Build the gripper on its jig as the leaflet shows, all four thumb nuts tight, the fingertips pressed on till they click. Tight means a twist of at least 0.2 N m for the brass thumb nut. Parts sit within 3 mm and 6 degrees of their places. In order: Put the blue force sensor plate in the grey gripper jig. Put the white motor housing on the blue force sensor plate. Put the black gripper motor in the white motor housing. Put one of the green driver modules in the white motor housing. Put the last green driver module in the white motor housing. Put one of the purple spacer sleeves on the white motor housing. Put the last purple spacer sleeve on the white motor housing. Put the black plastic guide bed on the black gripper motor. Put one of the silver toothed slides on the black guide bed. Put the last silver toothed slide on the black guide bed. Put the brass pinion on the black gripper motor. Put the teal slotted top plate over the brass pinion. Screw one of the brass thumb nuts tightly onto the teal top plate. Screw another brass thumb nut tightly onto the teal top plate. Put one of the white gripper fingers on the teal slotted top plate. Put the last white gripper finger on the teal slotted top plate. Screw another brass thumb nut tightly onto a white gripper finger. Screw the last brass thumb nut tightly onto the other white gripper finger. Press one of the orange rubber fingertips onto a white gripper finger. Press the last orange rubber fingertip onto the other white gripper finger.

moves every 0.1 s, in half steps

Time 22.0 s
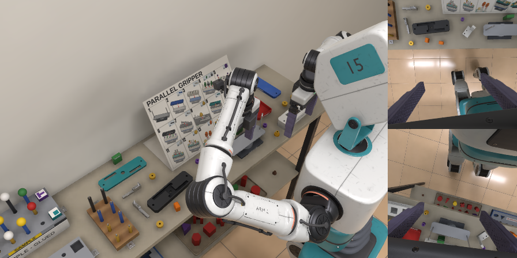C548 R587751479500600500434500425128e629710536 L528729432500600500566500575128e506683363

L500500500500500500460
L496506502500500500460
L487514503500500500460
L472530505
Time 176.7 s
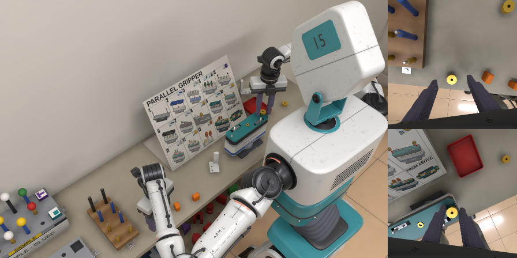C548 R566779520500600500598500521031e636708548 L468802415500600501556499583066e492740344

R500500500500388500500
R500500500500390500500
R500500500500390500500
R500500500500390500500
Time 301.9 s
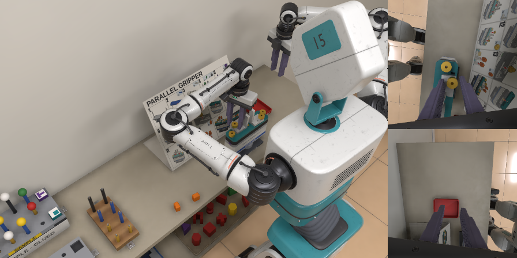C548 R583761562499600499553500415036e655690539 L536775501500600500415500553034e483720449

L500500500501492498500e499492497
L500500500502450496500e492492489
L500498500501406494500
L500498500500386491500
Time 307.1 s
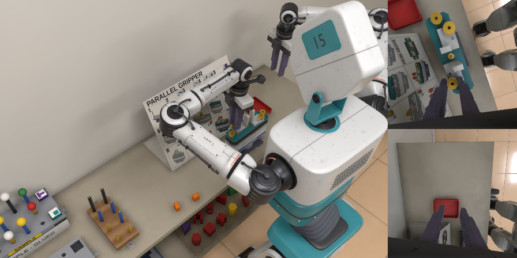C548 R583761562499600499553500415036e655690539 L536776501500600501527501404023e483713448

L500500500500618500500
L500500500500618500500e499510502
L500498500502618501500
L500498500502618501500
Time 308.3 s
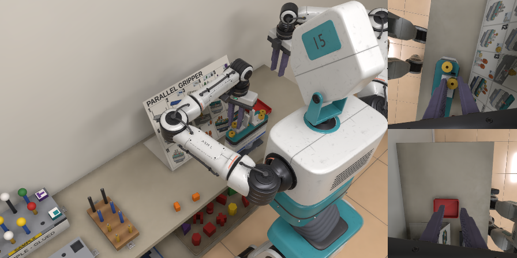C548 R583761562499600499553500415036e655690539 L536776501500600501414499552023e483720449

hold
hold
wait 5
L500498500500500500510
L500498500500500500506
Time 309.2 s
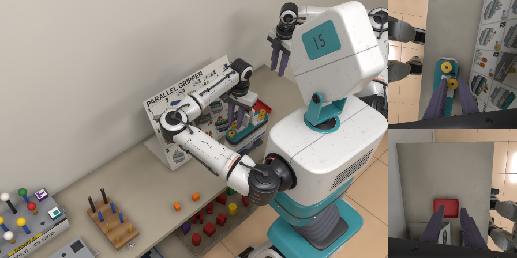C548 R583761562499600499553500415036e655690539 L536776501500600500415499553023e483720449

hold
hold
L500500500502474496500
L500500500501426494500
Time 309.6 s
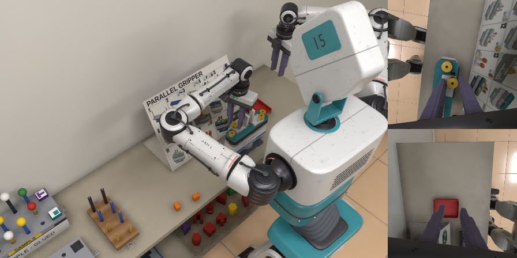C548 R583761562499600499553500415036e655690539 L536775501500600501412500547029e483720449

L500500500500394491500e490494485
L502500501499384493500
L500498500498384495500
L500500500496384495500e498486495
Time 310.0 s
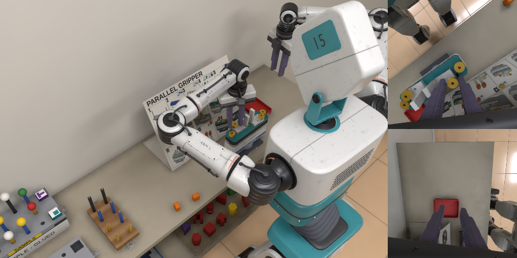C548 R583761562499600499553500415036e655690539 L536775501504600503406505466029e481719446

L500500500495382497500
L500500500495382497500
L501500498495382497500
L498500499495382497500e500484496
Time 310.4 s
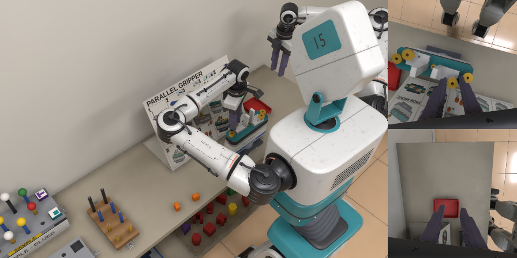C548 R583761562499600499553500415036e655690539 L536775501504600503468505406029e481716446

L500500500495384497500
L502500501495384497500
L500500500495382497500e502482496
L500500500496382495500
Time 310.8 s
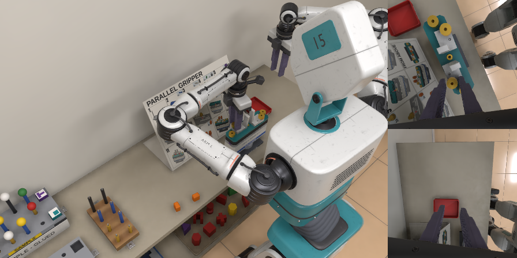C548 R583761562499600499553500415036e655690539 L536775501504600503553501415029e481712445

L500500500494382495500
L500500500493384496500e504482500
L500500500495384497500
L500498500495382497500
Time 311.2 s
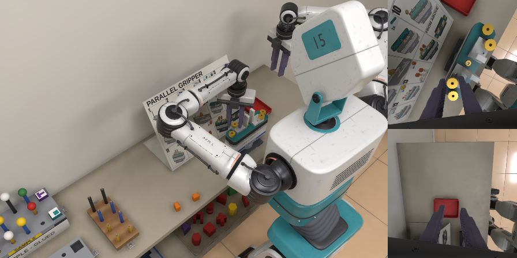C548 R583761562499600499553500415036e655690539 L536775501504600503599496487029e482709444

L500500500496382495500e503480495
L500500500496384495500
L500500500495384497500
L500500500493382496500e506476497
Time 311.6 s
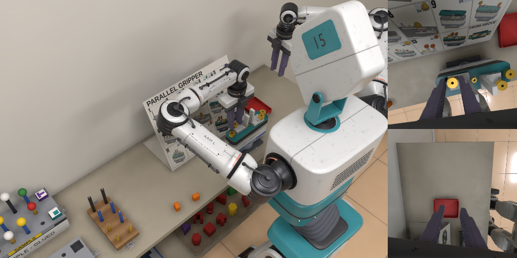C548 R583761561499600499553500415036e655690539 L536775501504600503573495568029e483705444

L500500500495382497500
L500500500496382500500
L500502500495384502500e516472504
L499502502494384503500
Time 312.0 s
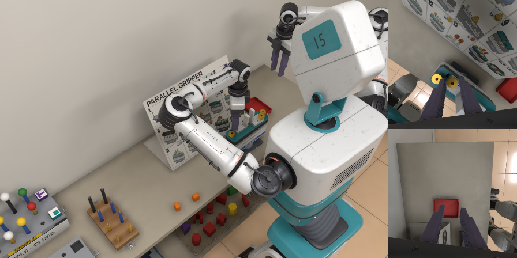C548 R583761561499600499553500415036e655690539 L536775501502600502493498600029e485699444

L500500500495408504500
L500500500499456502500
hold
L498500499500500500500
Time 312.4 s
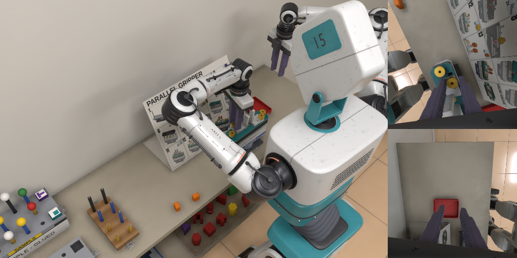C548 R583761562499600499553500415036e655690539 L536775501500600501453499588029e487696445

hold
L500500500500500500470
hold
hold
hold
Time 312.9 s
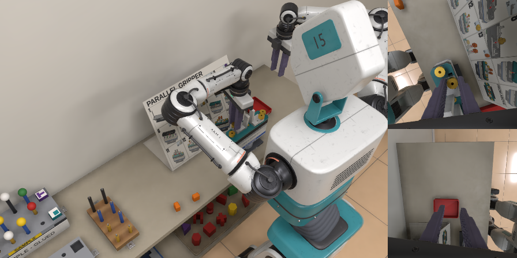C548 R583761562499600499553500415036e655690539 L536775501500600501453499588024e487696445

hold
hold
L502500501500526500500
L502500501500574500500e496512503
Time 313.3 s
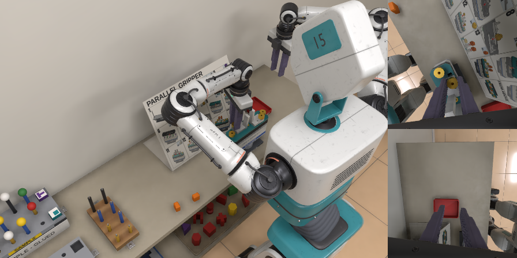C548 R583761562499600499553500415036e655690539 L536775501500600501467499595023e487696445

L500500500500606500500
L500500500500616500500
L501500498499618502500e493522505
L501500498499618502500
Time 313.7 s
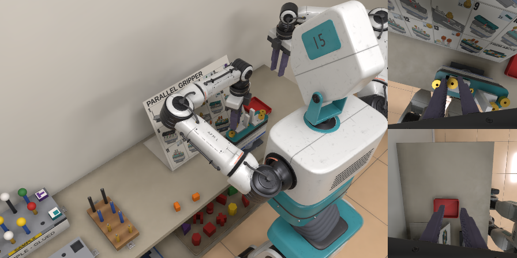C548 R583761562499600499553500415036e655690539 L536775501500600501551499586023e485701446

L500500500499618502500
L500500500500616500500e495518502
L500500500500616500500
L500500500499618502500
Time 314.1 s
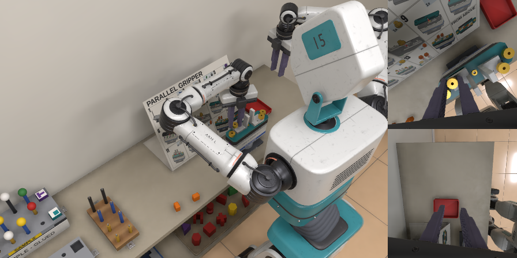C548 R583761562499600499553500415036e655690539 L536776501500600501599500515023e484706446

L500500500499618502500e499516506
L500500500500618500500
L500500500500618500500
L500500500500618500500e500514504
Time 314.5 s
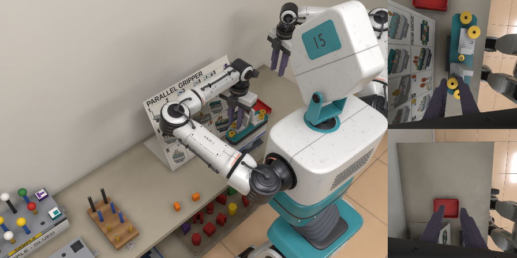C548 R583761562499600499553500415036e655690539 L536776501500600501574500432023e483710447

L500500500500618500500
L500500500502616501500
L500500500502616501500e499510502
L500500500500618500500
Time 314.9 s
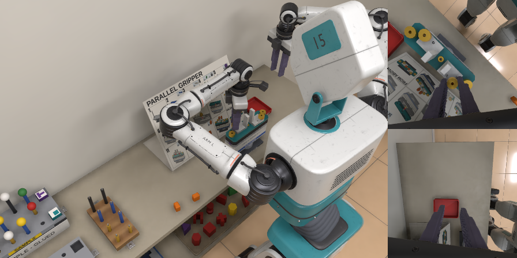C548 R583761561499600499553500415036e655690539 L536776501500600501495501400023e483713448

L500500500500618500500
L500500500500618500500
L500500500500618500500e499510502
L500500500500618500500
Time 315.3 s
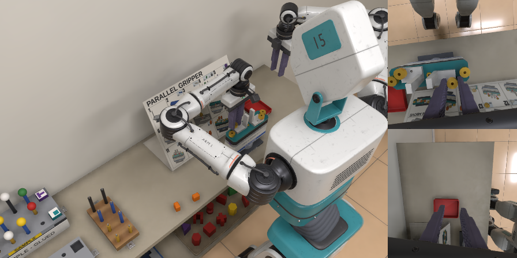C548 R583761562499600499553500415036e655690539 L536776501500600500419500441023e483716448

L502500501500618500500
L502498501500618500500e501510503
L500498500500616500500
L500498500500616500500
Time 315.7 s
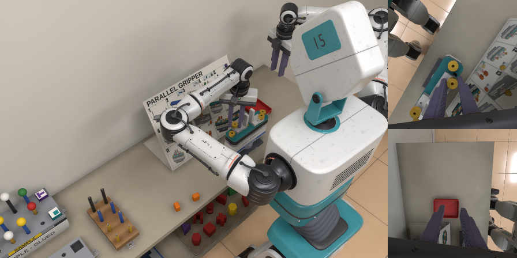C548 R583761562499600499553500415036e655690539 L536776501499600501403499525023e483719449

L500500500500592500500e498506499
L500500500501544498500
hold
L500498500500502500500
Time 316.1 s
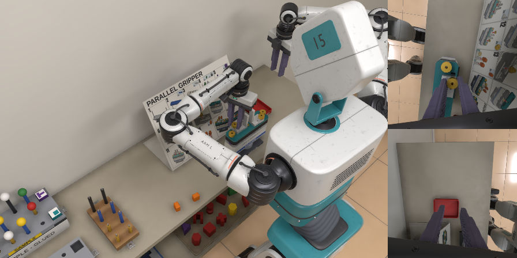C548 R583761562499600499553500415036e655690539 L536776501500600501415499553023e483720449

hold
hold
L500500500500498500510
L500500500500498500506
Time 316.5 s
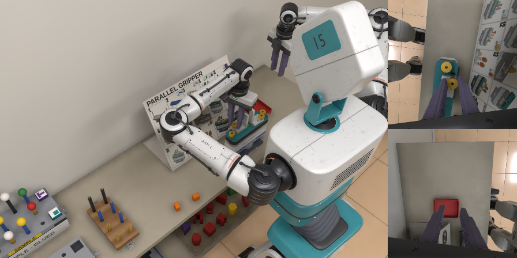C548 R583761562499600499553500415036e655690539 L536776501500600501415499553023e483720449

L500500500500500500500
hold
hold
hold
L501500498501474498500
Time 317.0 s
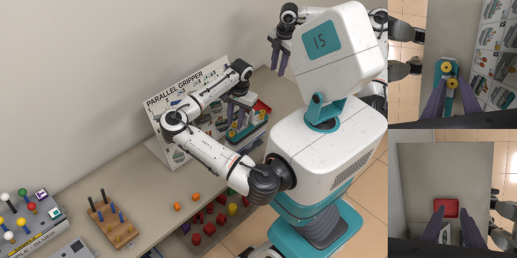C548 R583761562499600499553500415036e655690539 L536776501500600501414499551029e483720449

L501498498501430494500
L500498500500400491500e488498485
L500500500500392491500
L500500500498390495500
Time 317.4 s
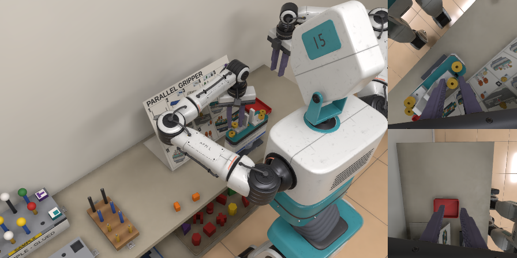C548 R583761562499600499553500415036e655690539 L536775501504600503402505481029e481719446

L502502501496388495500e498486495
L499500502495388497500
L500500500495390497500
L500500500495390497500
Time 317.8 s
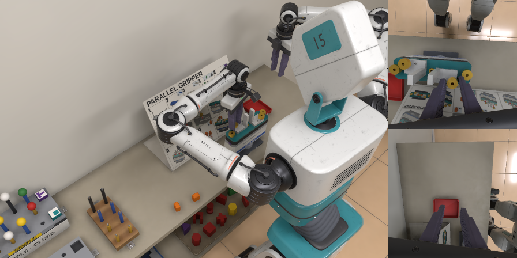C548 R583761562499600499553500415036e655690539 L536776501505600503449505414029e481717446

L500500500495390497500e501486498
L500500500495390497500
L500500500495388497500
L500500500495388497500e500484496
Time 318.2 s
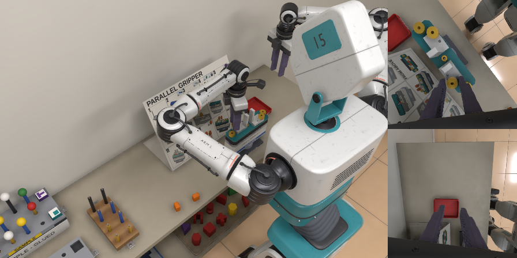C548 R583761562499600499553500415036e655690539 L536776501504600503530502405029e481715445

L500500500495390497500
L500500500495390497500
L500500500495390497500e502484496
L500500500495390497500
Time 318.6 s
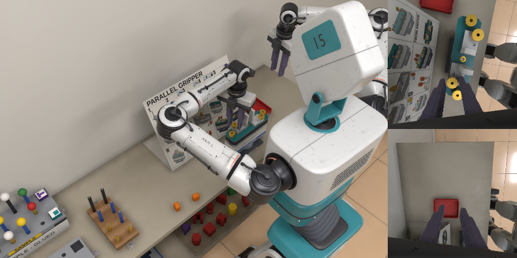C548 R583761562499600499553500415036e655690539 L536776501504600503591498458029e481711445

L500500500494388499500
L500500500495388502500e508476502
L500502500495390504500
L500502500495414504500
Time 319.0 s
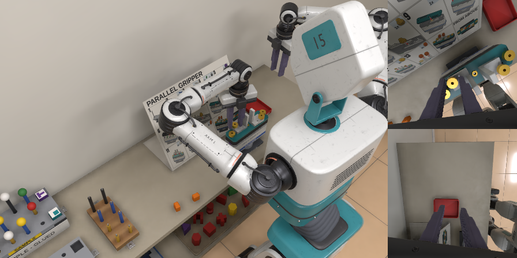C548 R583761561499600499553500415036e655690539 L536776501500600501593499537029e483706446

L500502500496458503500
hold
hold
L500498500501500498470
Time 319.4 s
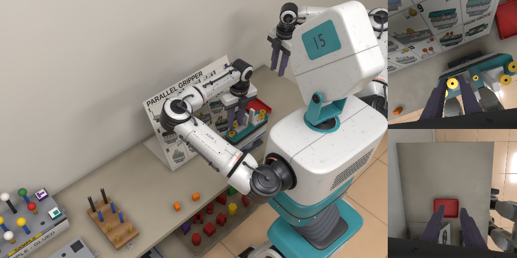C548 R583761561499600499553500415036e655690539 L536776501500600500588500547029e485706447

hold
L500500500
hold
hold
hold
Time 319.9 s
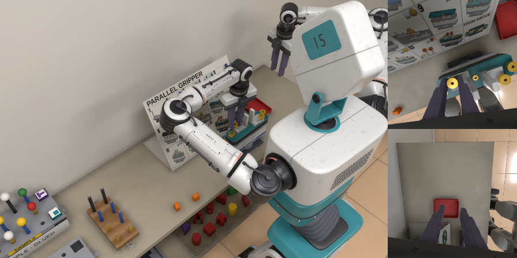C548 R583761562499600499553500415036e655690539 L536776501500600501588500547023e484706446

L500500500500508500500
L500500500500544500500
L500500500500582500500e499508502
L500500500502598501500
